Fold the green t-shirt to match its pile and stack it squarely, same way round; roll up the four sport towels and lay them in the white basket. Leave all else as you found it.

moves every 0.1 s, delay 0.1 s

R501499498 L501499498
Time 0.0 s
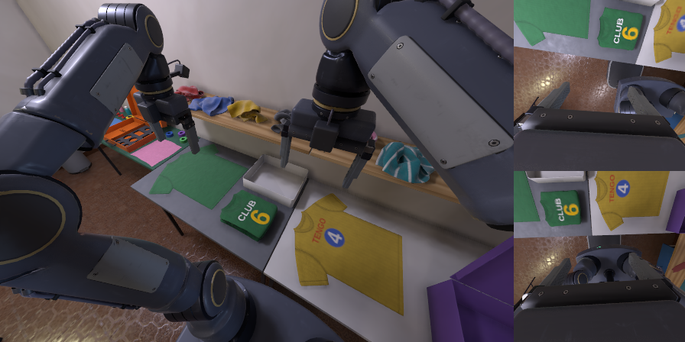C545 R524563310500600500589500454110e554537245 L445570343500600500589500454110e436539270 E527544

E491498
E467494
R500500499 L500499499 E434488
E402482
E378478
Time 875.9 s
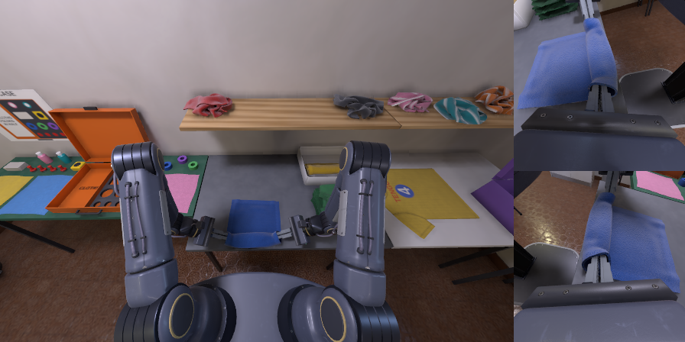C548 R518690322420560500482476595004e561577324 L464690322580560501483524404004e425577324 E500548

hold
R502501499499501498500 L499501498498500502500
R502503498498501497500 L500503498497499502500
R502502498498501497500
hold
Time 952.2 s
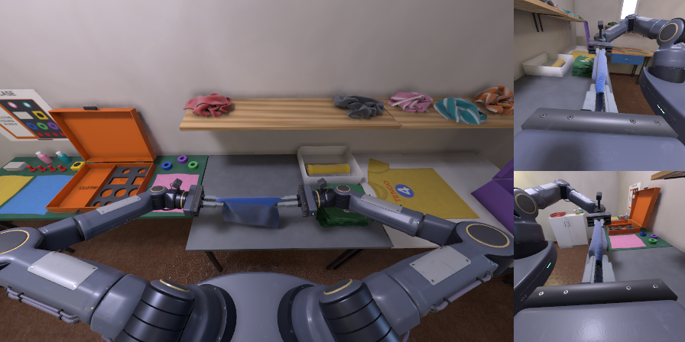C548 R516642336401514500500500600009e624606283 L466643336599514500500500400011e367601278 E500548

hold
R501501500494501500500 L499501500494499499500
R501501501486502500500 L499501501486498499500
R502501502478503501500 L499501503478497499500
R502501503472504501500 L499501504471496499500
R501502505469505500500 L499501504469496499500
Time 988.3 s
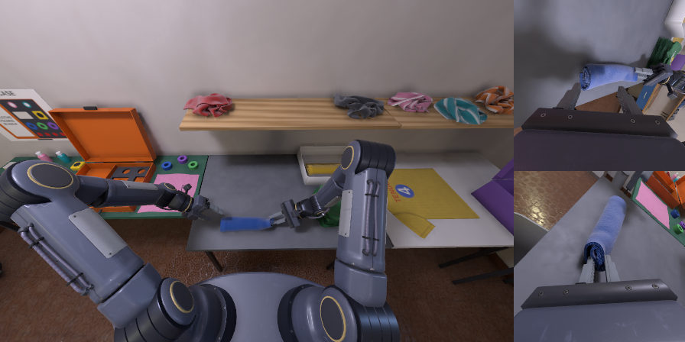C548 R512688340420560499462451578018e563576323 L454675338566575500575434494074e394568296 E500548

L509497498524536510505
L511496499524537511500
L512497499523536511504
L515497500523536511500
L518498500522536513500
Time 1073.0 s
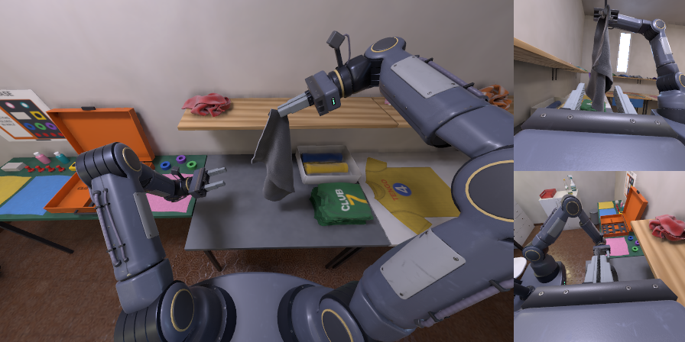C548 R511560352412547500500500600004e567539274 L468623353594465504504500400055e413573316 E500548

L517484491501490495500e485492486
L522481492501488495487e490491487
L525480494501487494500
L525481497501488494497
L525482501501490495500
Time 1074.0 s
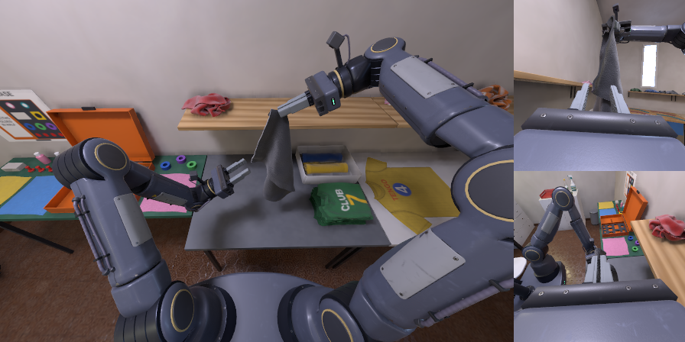C548 R511560352412547500500500600004e567539274 L489608352584453528531500405039e413566311 E500548

hold
hold
hold
hold
hold
hold
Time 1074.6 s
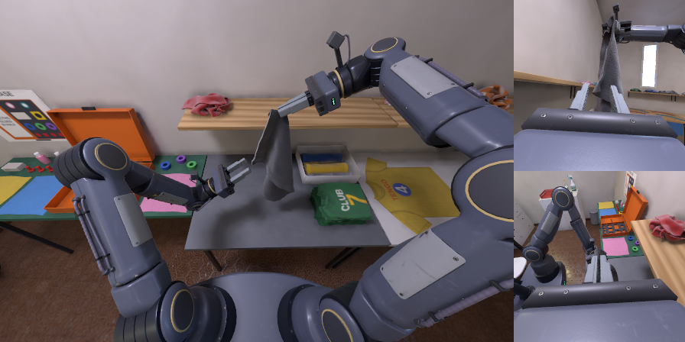C548 R511560352412547500500500600004e567539274 L489608352584453528531500405039e414566311 E500548

hold
hold
hold
hold
hold
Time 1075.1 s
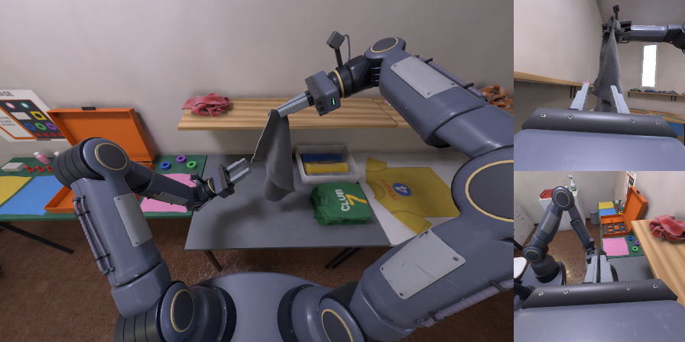C548 R511560352412547500500500600004e567539274 L489608352584453528531500405039e414566311 E500548

L504498500500499500500
L507497502500499500497
L511495503
L514493505
L516492506
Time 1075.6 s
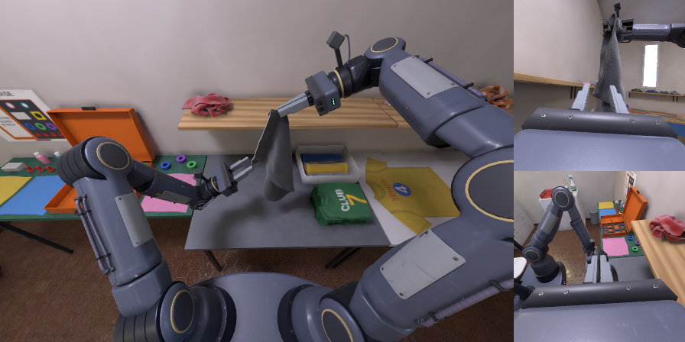C548 R511560352412547500500500600004e567539274 L493606354584453528532500405036e416566312 E500548

L515493505
L512494504
L508496502
L505497500
hold
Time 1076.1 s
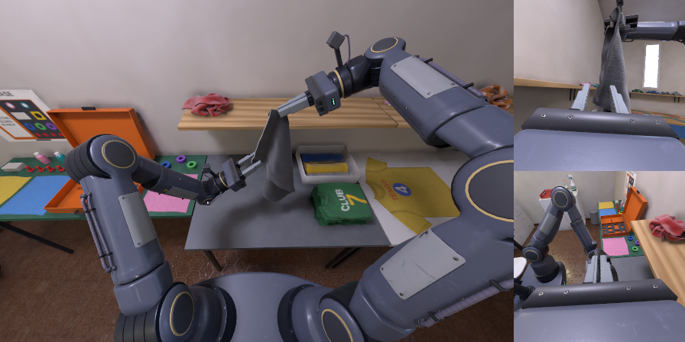C548 R511560352412547500500500600004e567539274 L499604356584453528532500405036e418565312 E500548

L500499499
hold
hold
L499499499500500500486
L499499499501500500474
hold
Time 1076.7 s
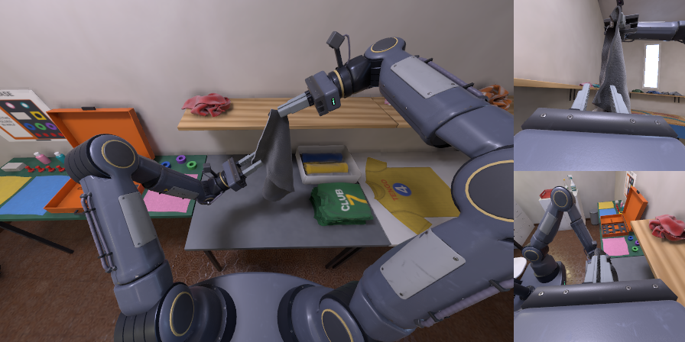C548 R511560352412547500500500600004e567539274 L499604356584453528532500405035e418565312 E500548

L500499499500500500500
L500499499
L500499499500500500497
hold
L500500499500500500505
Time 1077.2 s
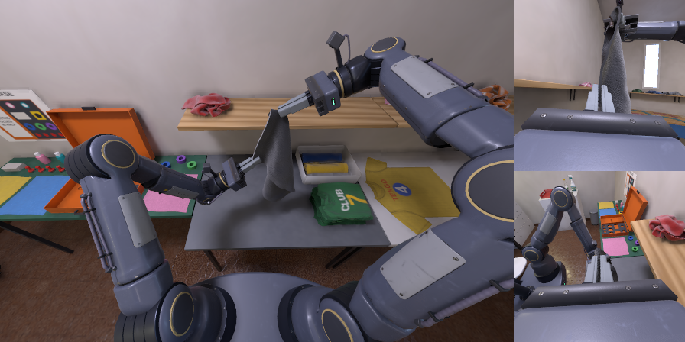C548 R511560352412547500500500600004e567539274 L499604356584453528532500405005e418565312 E500548

hold
hold
hold
L500499498500500500495
hold
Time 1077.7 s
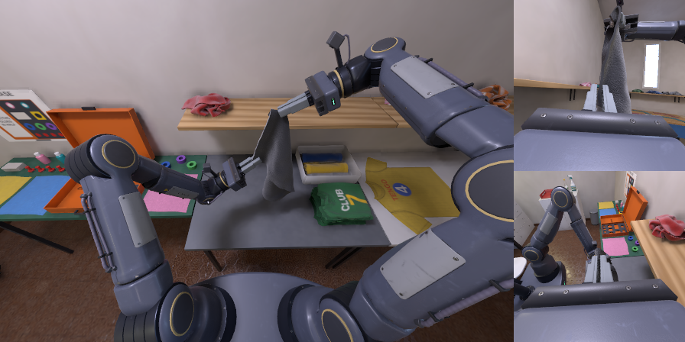C548 R511560352412547500500500600004e567539274 L499604356584453528532500405009e418565312 E500548

L500499499
hold
hold
hold
hold
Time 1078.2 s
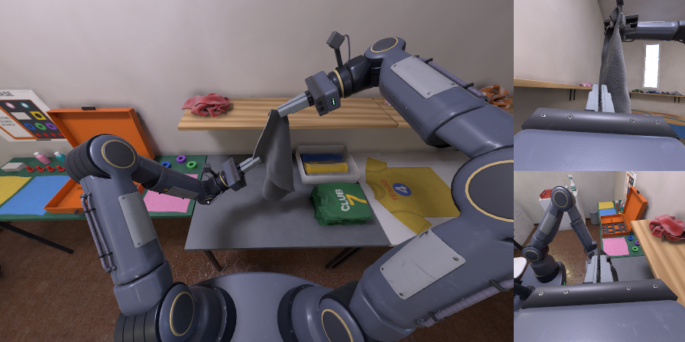C548 R511560352412547500500500600004e567539274 L499604356584453528532500405004e418565312 E500548

L500499499500500500490
hold
hold
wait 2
R501502500501500501500 L494500498500501503500
R502506502501500502500 L488501498499503506500
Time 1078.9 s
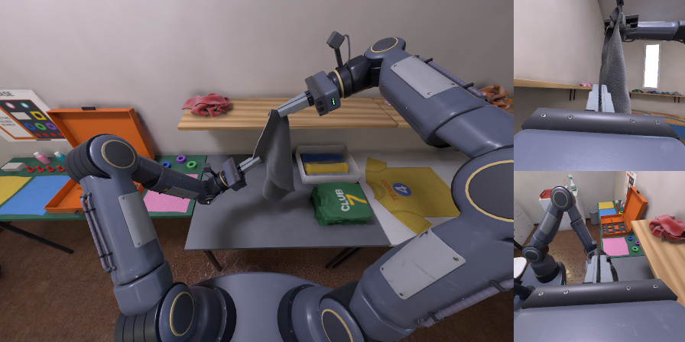C548 R511560352411546500500500600004e567539274 L498604356585455528531501405003e418564311 E500548

R503510503500500503500 L482501498497504510500
R505513505500500504500 L477501498496506513500
R505516505500500505500 L475500498496506514500
R504517504500500505500 L476500499497506514500
R504519503500500504500 L476498500497507514500
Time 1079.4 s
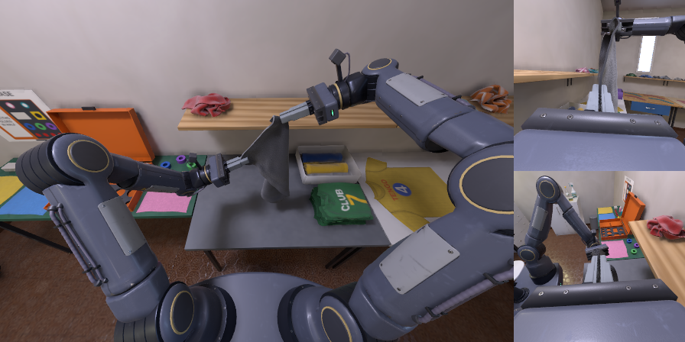C548 R513567355408540500500500600004e568540276 L488604356594474522523500403003e415557302 E500548

R504520503500500504500 L476495501497507514500
R503521503500500505500 L478493502498507514500
R502522503500500506500 L480492502498507515500
R502522503500500506500 L482492501498508514500
R501523502500499506500 L482490501499507514500
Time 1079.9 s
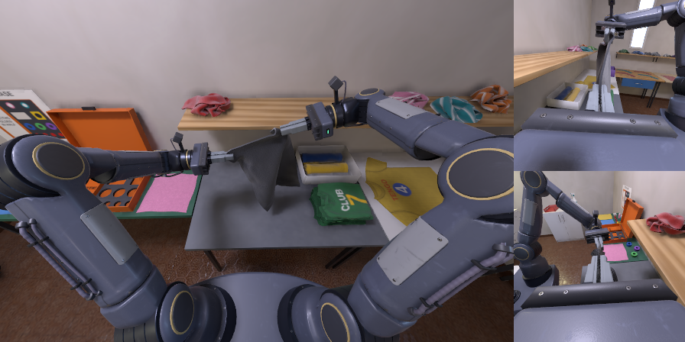C548 R514579357405531500500500600004e569542280 L476602357599501510510500401003e414550292 E500548

R500525502500499506500 L483489501499506514500
R499526502500500505500 L484487501499504514500
R499523502500500504500 L487488501500503512500
R500516501500500503500 L491490500500502508500
R501509500 L494494500500501504500
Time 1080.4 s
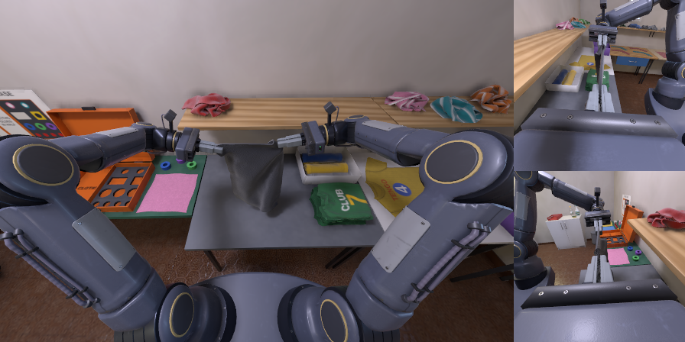C548 R513592359402520500500500600004e570546288 L468596358596527501501500400003e416547287 E500548

hold
hold
hold
hold
hold
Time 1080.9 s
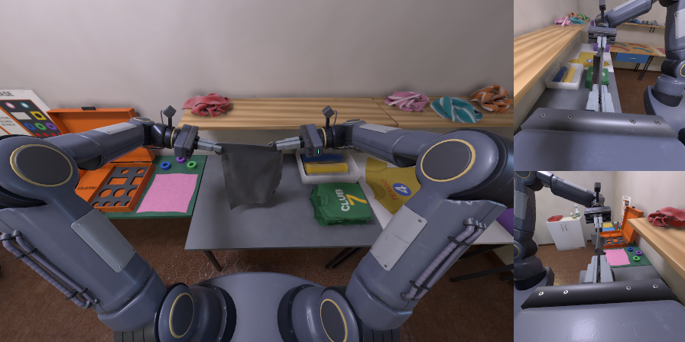C548 R513593359402520500500500600004e570546289 L468595359596528501501500400003e416547286 E500548

hold
hold
hold
hold
hold
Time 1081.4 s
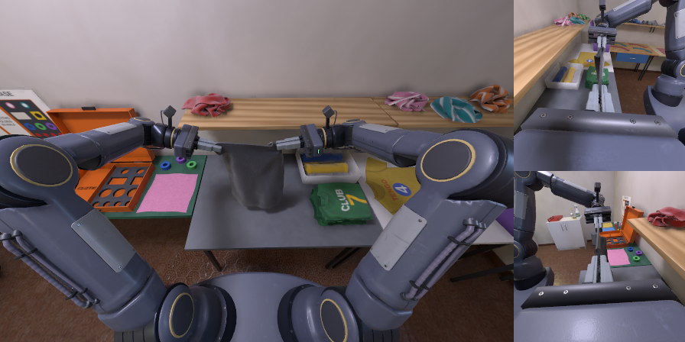C548 R513593359402520500500500600004e570546289 L468595359596528501501500400003e416547286 E500548

hold
hold
hold
hold
hold
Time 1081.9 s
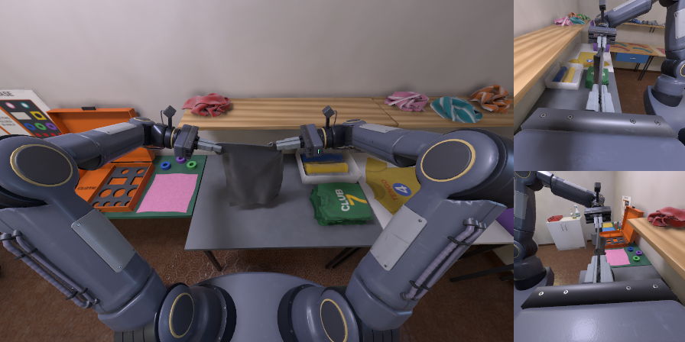C548 R513593359402520500500500600004e570546289 L468595359596528501501500400003e416547286 E500548

hold
hold
hold
hold
hold
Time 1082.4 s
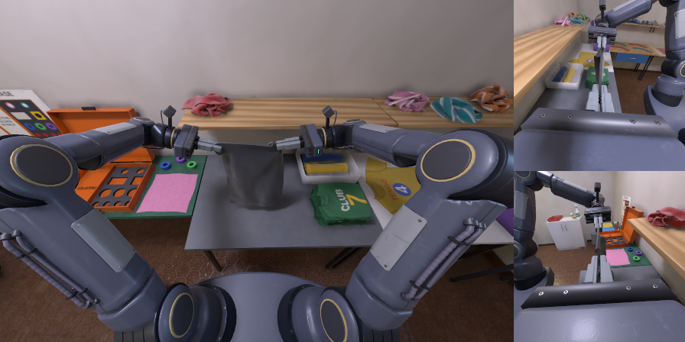C548 R513593359402520500500500600004e570546289 L468595359596528501501500400003e416547286 E500548

hold
hold
hold
hold
hold
